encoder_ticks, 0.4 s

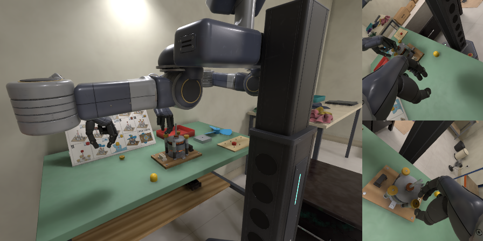R joints -8 93 -93 67 125 -93 -105, 353 104 138, 11 5 -99, -99 3 -10, 28, tips 15 26 124, 24 68 125, 6 68 125, -10 40 66, -22 39 59. L joints 88 89 -86 89 125 -104 -104, 320 388 152, 1 0 -100, 35 94 0, 26, tips 15 -26 124, 24 -68 125, 6 -68 125, -10 -40 66, -22 -39 59. Torso joints 528. Base. Camera -312 503 388, 78 -58 -26, -60 -80 -2
1962,3112,986,2810,3471,985,857,28,15,26,124,24,68,125,6,68,125,-10,40,66,-22,39,59,3050,3060,1065,3059,3466,863,862,26,15,-26,124,24,-68,125,6,-68,125,-10,-40,66,-22,-39,59,528,0,0,2048

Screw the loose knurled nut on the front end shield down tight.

1967,3112,988,2817,3471,987,859,28,15,25,124,24,68,125,6,69,125,-10,40,66,-21,39,59,3049,3061,1066,3062,3466,863,867,27,16,-26,124,24,-68,125,6,-68,125,-10,-40,66,-22,-39,59,528,0,0,2048
